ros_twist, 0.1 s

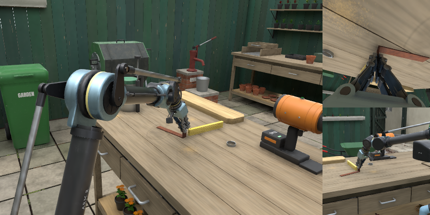R 441 845 938, 26 46 -85, -87 50 0, 4. Camera 582 -360 1454, -20 92 -33, 97 22 3

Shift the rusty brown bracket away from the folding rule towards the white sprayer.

twist: {linear: {x: 0.000, y: 0.000, z: 0.090}, angular: {x: 0.00, y: 0.00, z: 0.00}}
gripper: {position: 0.000}
